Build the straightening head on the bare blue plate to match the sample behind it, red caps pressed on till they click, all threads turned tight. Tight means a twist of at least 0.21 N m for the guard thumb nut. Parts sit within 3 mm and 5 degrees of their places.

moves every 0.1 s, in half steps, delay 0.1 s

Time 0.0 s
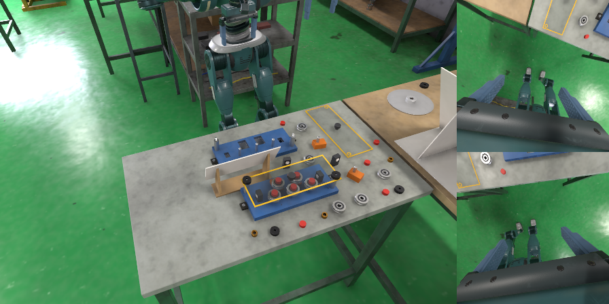C546 R507628516499600500410499456110e433585516 L585618547500600500410500456110e635580601

hold
R500504500 L500504500
R500518500e500518500 L500518500e500518500
R500534500e500536500 L500534500e500536500
R500548500e500548500 L500550500e500548500
R501556498e500550500 L500556500e502550501
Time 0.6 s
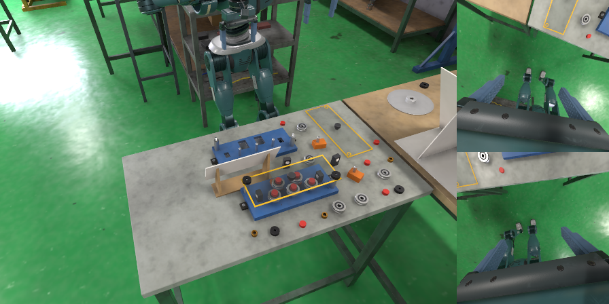C546 R507634516499600500410499456110e433591516 L585625547500600500410499456110e635586601

R500554500e500548500 L500554500e502548501
R500546500e500546500 L500546500e500546500
R500544500e500546500 L500544500e500546500
R500546500e500546500 L500544500e500546500
R500538500e500542500 L500538500e500542500
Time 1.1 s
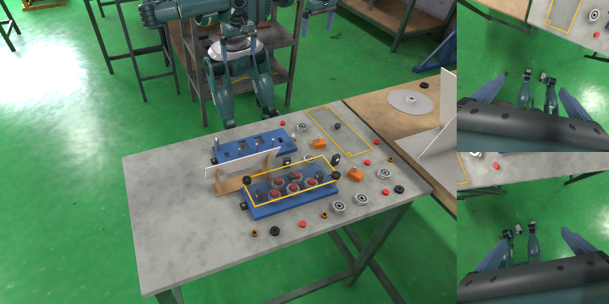C546 R507646516499600500410499456110e433601516 L585637547500600500410500456110e635596601

R500522500e502530501 L500522500e498530499
hold
L500500500
hold
hold
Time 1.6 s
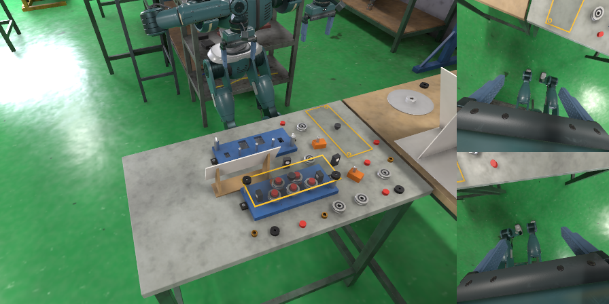C546 R507650516499600500410499456110e433607516 L585640547500600499410500456110e635602601

hold
B502499500
B508495498
B517490497
B526484495
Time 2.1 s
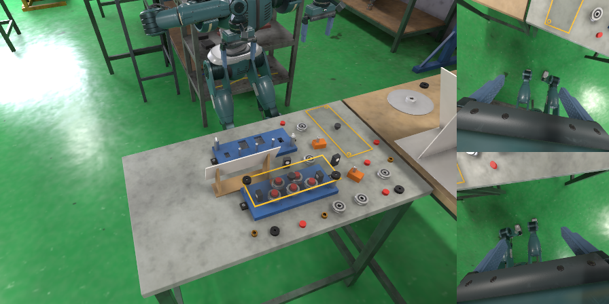C546 R506650514499600500410499456110e433607515 L584640545500600499410499457110e635602600

B535479493
B542474491
B548470490
B553467490
B557465489
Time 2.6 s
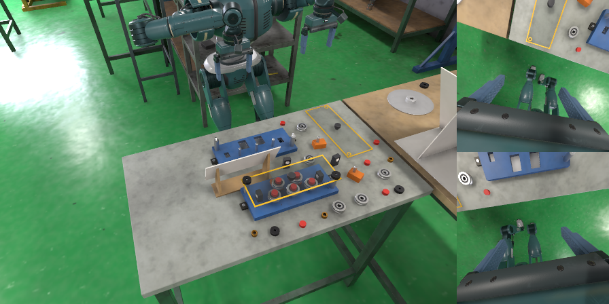C546 R501650490499600500409499459110e428607495 L580641519500600499409499459110e632602575

B559464488
B561462488
B560463488
B558464488
B555466489
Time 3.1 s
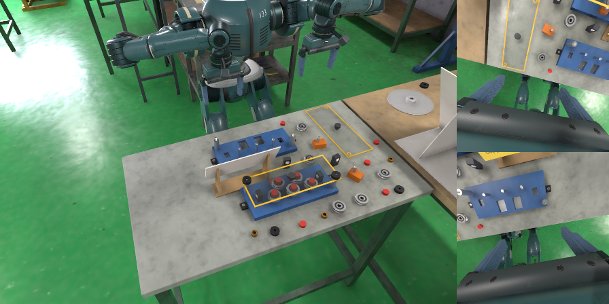C546 R491650454499600500407499463110e419607463 L571641480500600500407500463110e627602534

B551469490
B545472491
B538476492
B530482494
B521487496
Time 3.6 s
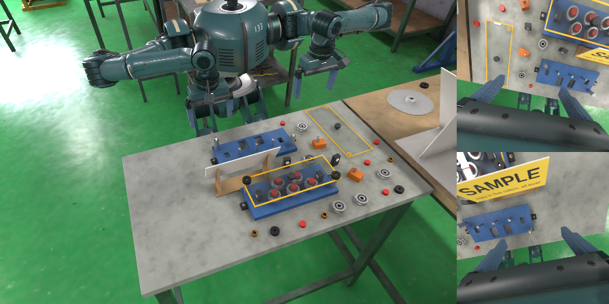C546 R482650426499600500406500466110e409607434 L563641448500600500406500466110e620602497

B513492498
hold
hold
hold
hold
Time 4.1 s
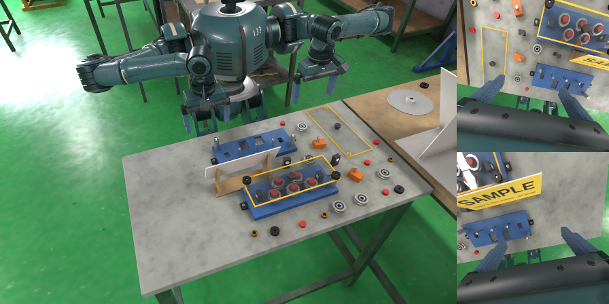C546 R482650423499600500406499466110e408607431 L562641445500600500406500467110e619602493

hold
hold
hold
R484508487500502500500 L525516495500498500500
R467516471500506500500 L553532487500496500460
R451526456500510500500 L576548484500494500460
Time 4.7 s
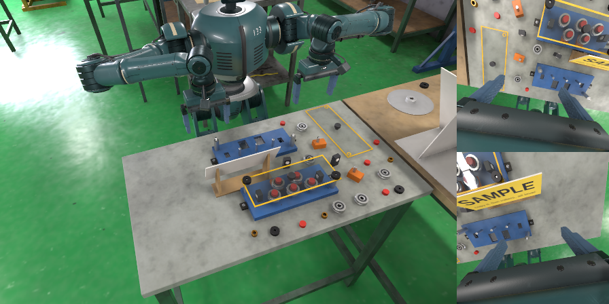C546 R479651421499600500406499467110e405609432 L566643444500600500406500466109e621605495

R442530449500510500500 L589554480500494500460
R435534443500510498500 L597560479500494500460
R434534441500512498500 L598560477500494498460
R434536441500512500500 L597558479500494498460
R435536443498512500500 L595558479500494498463
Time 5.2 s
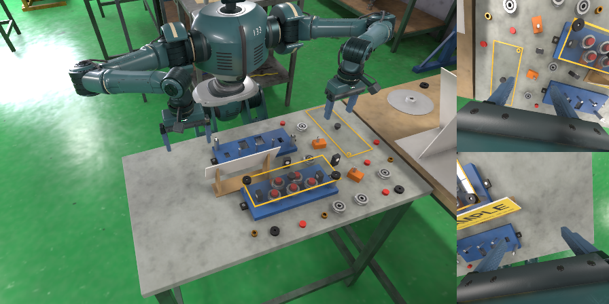C546 R464659407500600501403500477110e395616439 L589657438500600500408500461064e627614504

R444538451498510500500 L598560477500492500500e510520520
R456538463500508500500 L597558479500492500500
R475530479 L598558477500494500500
R491520492 L597560479500494498500
L596558477498494498500
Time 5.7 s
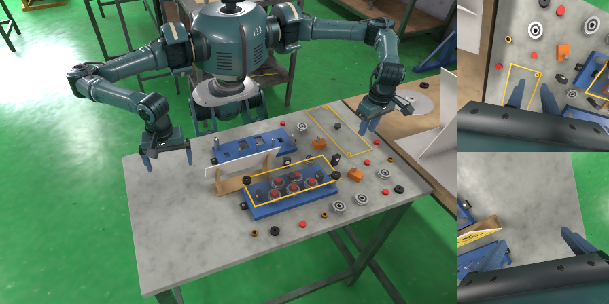C546 R452668398500600501401501483110e392619442 L612671433499600500410500456032e629619506

R502504500 L593558479498494498500
L583560481500494500500
L566556484
L539540489
L513522494498498498500
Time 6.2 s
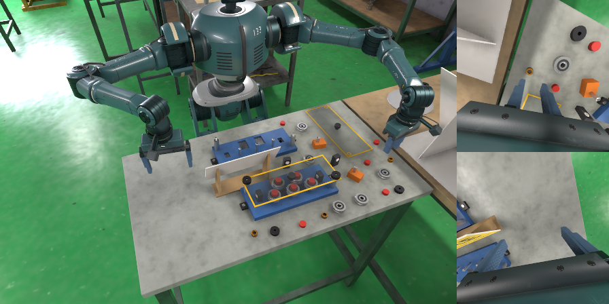C546 R453669398500600501401500483110e392619442 L635687427499600501413500451032e627626502

L500510498
L498504500
hold
hold
hold
L502516498
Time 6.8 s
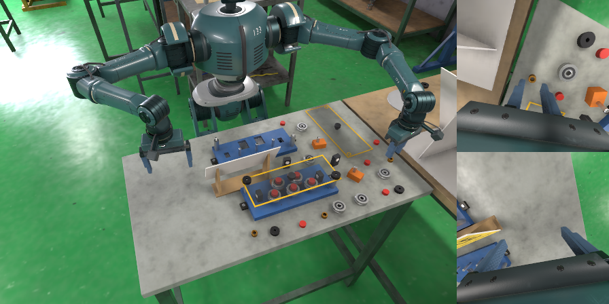C546 R453669398500600501401500483110e392619442 L636689427500600500413500451032e627627502

L504532499
L502540498
L500536498500502500479
L500522498
L500510500500500500500
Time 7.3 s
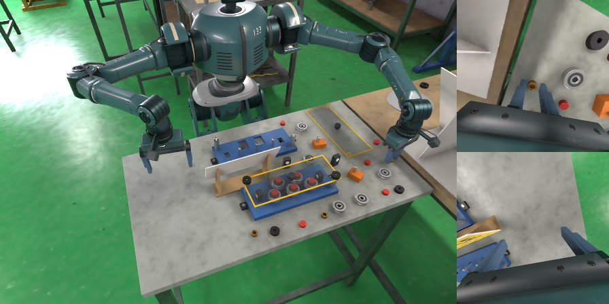C546 R453669398500600501401500483110e392619442 L637697427500600500413500451022e626630501

hold
hold
L475486505500502500493
L448470509
L419462511500504500500
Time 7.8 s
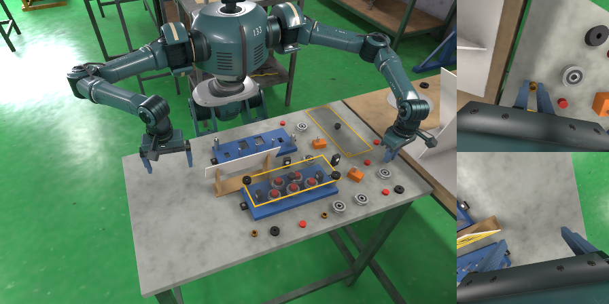C546 R453669398500600501401500483110e392619442 L633696427500600500413500452016e627630501

L401466516500504502500e508478514
Re500492502 L391468518500506502500
L391470518
L389472518502506500500
L387470516502506500500
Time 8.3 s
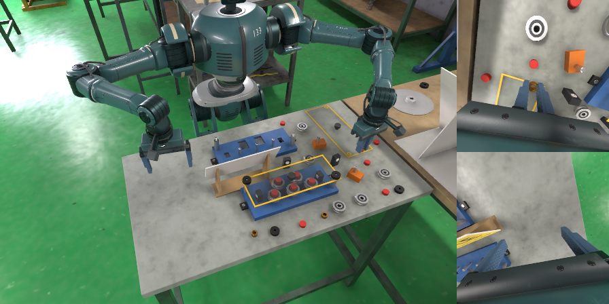C546 R453669398500600501401500483110e392618442 L604686432500600500410500455016e628625504

L387472518502506500500
L389472518500506502500
L389472518500506502500
L389472516e477482457
L389472516500504500500e469480447
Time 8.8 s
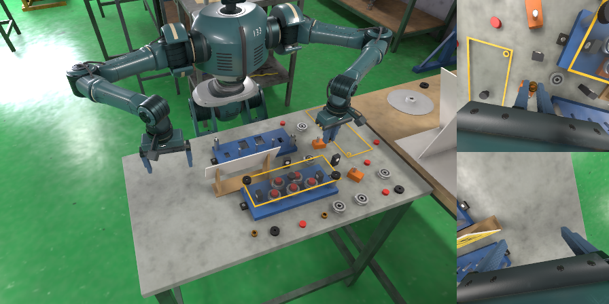C546 R453669398500600501401500483110e392618442 L576679437500600500408500460016e624622496

L391472516500506500500e464478444
L391472518500506500500
L391472518500506502500
L387476518500506502500
L393486517500506502500
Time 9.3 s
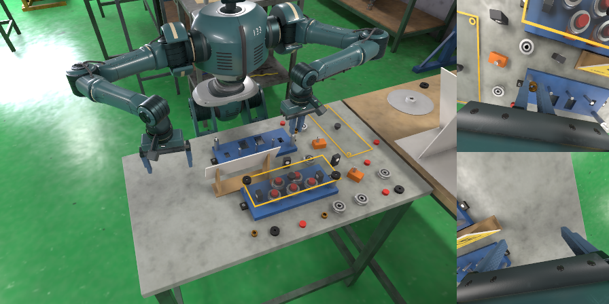C546 R453669398500600501401500483110e392618442 L550672442500600500407500464016e615618484

L418518513
L448544509
L477544504502502500500
R500500500 L492526501
L498510500
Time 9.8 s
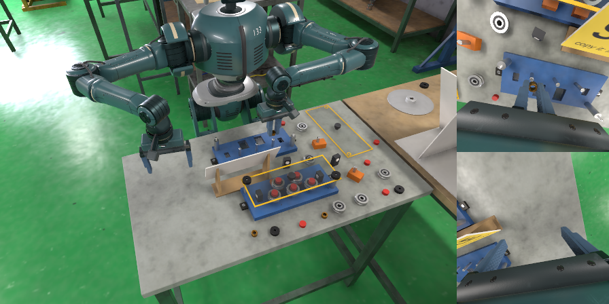C546 R453669398500600501401500483110e392618442 L534678445500600501406500467016e605620473

L500504500
L502502500
hold
hold
hold
L504510501
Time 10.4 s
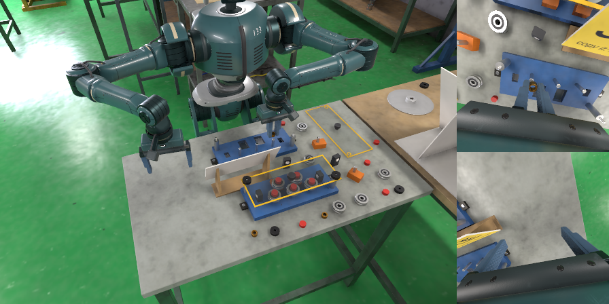C546 R453669398500600501401500483110e392618442 L534679445500600500406500467016e604621473

L508518501
L506518501
L502514500
L500512500
L500510498
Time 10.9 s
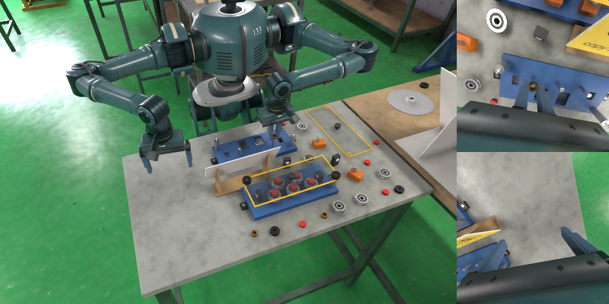C546 R453669398500600501401500483110e392618442 L535683445500600501406500467016e605623473

L500512498
L500516500
L500528500
L500534500
L500534500
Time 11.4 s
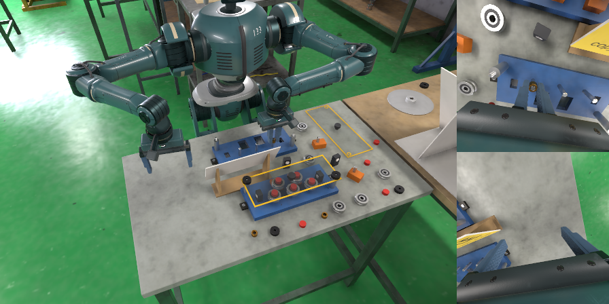C546 R453669398500600501401500483110e392618442 L535689444500600501406500467016e605626473

L500528500
L500520500
L500510500
hold
hold
L502504500500500500510
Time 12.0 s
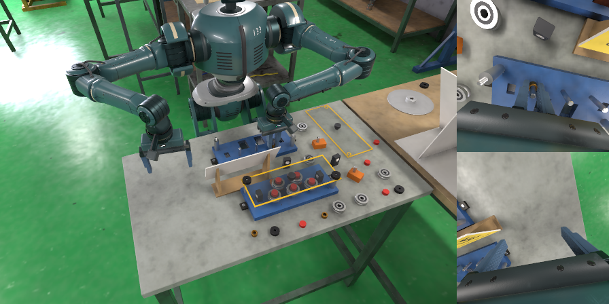C546 R453669398500600501401500483110e392618442 L535693444500600500406500467016e605628473

L502504500500500500509
hold
L500500500
L500484500
L500458500
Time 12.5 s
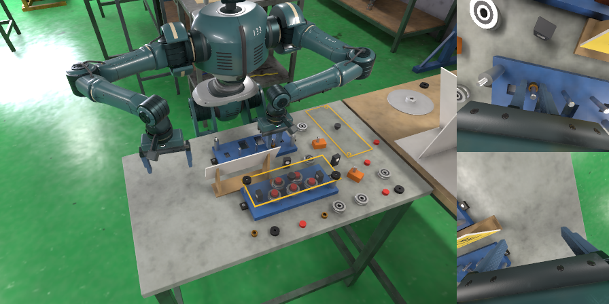C546 R453669398500600501401500483110e392618442 L535693445500600500406500467025e605628473

L511432496500498500513
L527416489e517450515
L550420481500498500500
L576442471500496500500
L594470466500494500500
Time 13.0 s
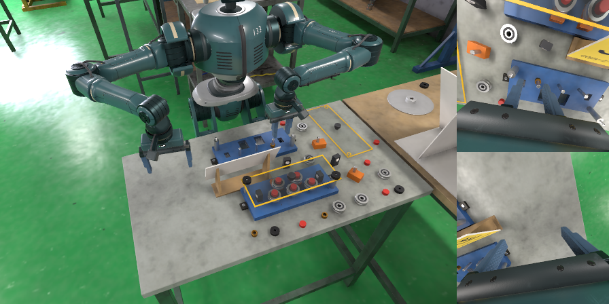C546 R453669398500600501401500483110e392617442 L543676442500600500406500466038e609619476

L600490464500494500500
L602502464500494500500
L605506462500494498500
L605506462500494498500
L603508462500494500500
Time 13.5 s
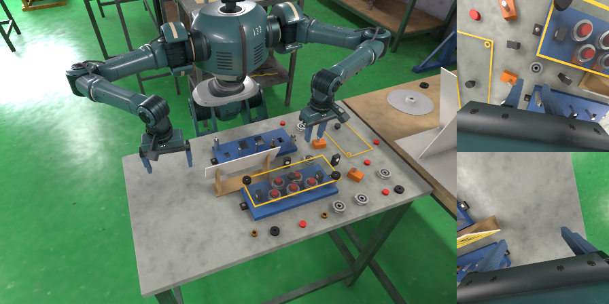C546 R453669398500600501401500483110e392618442 L569674432500600500408500461038e619619488

L592518466500494500500
L570536474
L544540484500498498500
L520530493
L504514499
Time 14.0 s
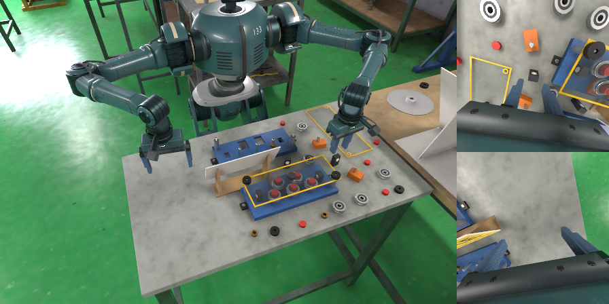C546 R453669398500600501401500483110e392618442 L587680425500600501410500457038e622623492

hold
L498502500
hold
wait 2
L498522498500498500500
L497542495500494500500
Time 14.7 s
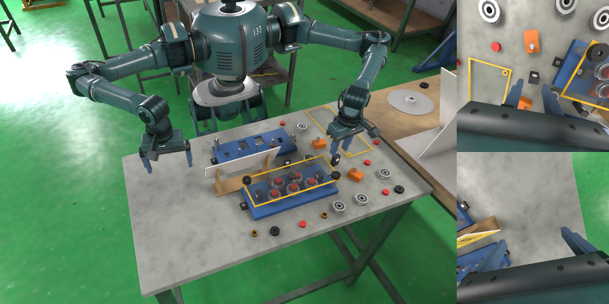C546 R453669398500600501401500483110e392618442 L587682425500600500410500457038e622623492

L496552497
L498544498498498500479
L500530500
L502512500500500500500
hold
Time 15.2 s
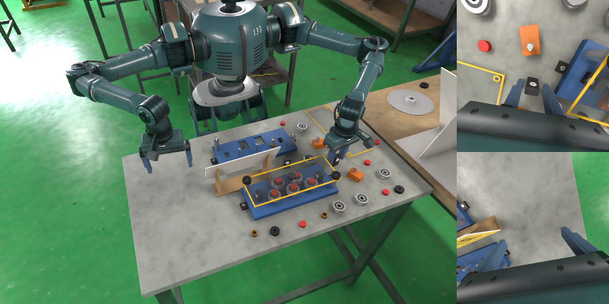C546 R453669398500600501401500483110e392618442 L587692424500600500411500455038e621628491

L500500500
hold
hold
hold
hold
L489492506500490500500e502490502
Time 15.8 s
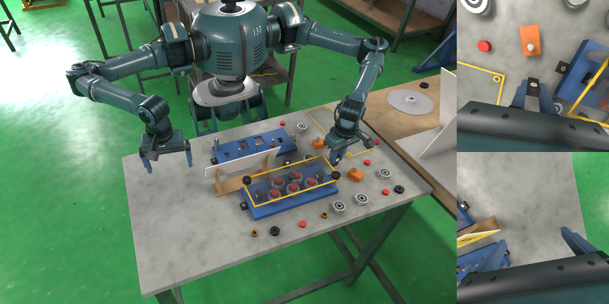C546 R453669398500600501401500483110e392618442 L587692424500600500411500455023e621628491

Re500506500 L477482514500478500490e502484502
L468474520500470500500
L463472526500464500500
L458468527500460500500
L458468527500460500500
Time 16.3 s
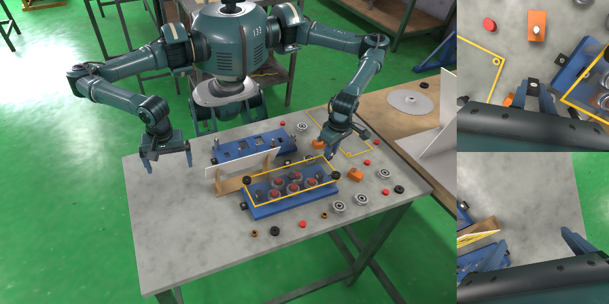C546 R453669398500600501401500483110e392618442 L580687429500600500424500435023e622625492

L459468525500462500500
L459468525500460500500
L458468527500460500500
L458468527500460500500
L458470527500460500500
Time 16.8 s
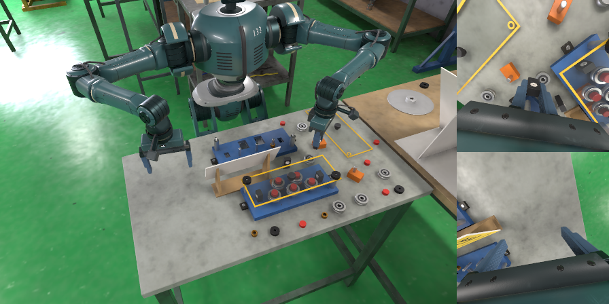C546 R453669398500600501401500483110e392618442 L570680435500600500448500415023e621622491

L458468527500460500500
L458468527500460502500
L459468525500460500500
L458468527500460500500e488474488
L458468527500462500500
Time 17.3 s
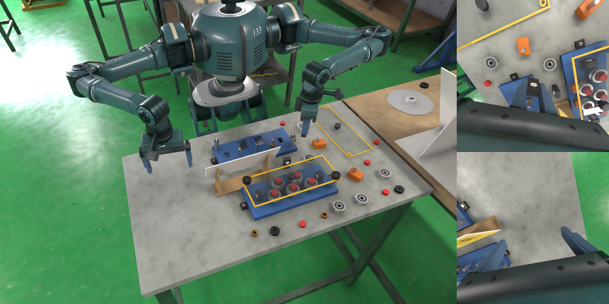C546 R453669398500600501401500483110e392618442 L560672442500600500481500402023e619618489

L458470527500460502500
L459470525500460502500
L459476525500460500500
L461490525500462500500
L467530522500468500500
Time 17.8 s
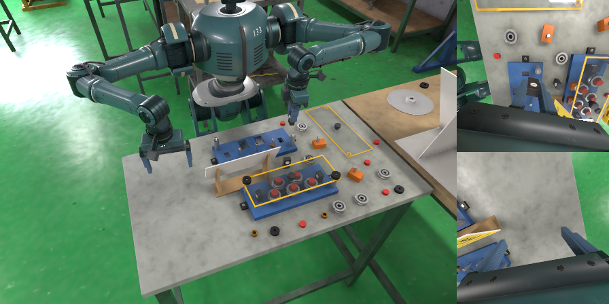C546 R453669398500600501401500483110e392618442 L549664449500600500517500401023e616612485

L475570516500476500500
L486594510502488500500
L495590503e498538491
L500562502e502524498
L500528500e498514498
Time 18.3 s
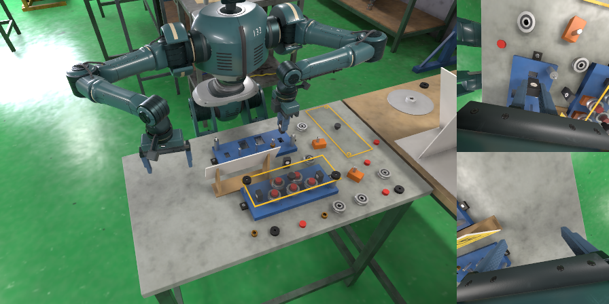C546 R453669398500600501401500483110e392619442 L544682453500600501534501406023e613620481

L500510500
hold
hold
L500500498
hold
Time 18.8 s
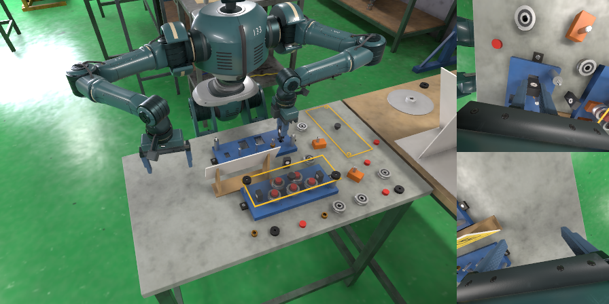C546 R453669398500600501401500483110e392618442 L544684453500600500534500406023e613621481

hold
hold
L500506500
L500512500
L500516500
L500518500
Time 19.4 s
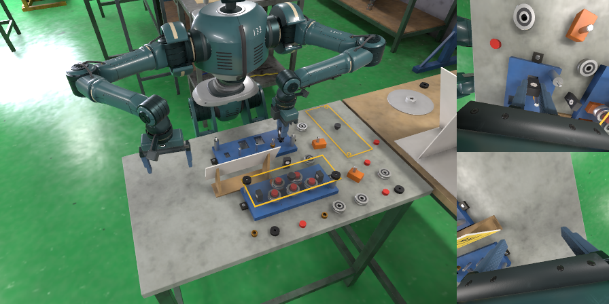C546 R453669398500600501401500483110e392618442 L544686453500600500534500406023e613622481

L500522500
L500524500
L500518500
L500512500
hold
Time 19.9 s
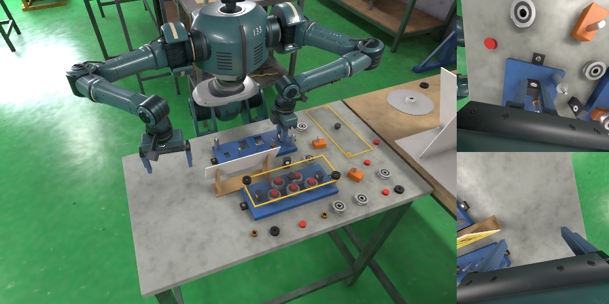C546 R453669398500600501401500483110e392618442 L544691453500600500534500406023e613624481

hold
L500502500500500500510
L500502500500500500508
hold
hold
L500496500
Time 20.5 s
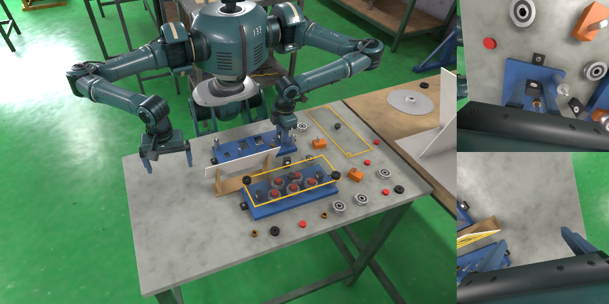C546 R453669398500600501401500483110e392618442 L544691453500600500534500406031e613625481

L500476500
L500452500500500500513
L500426498
L507414497
L535430496500504500500
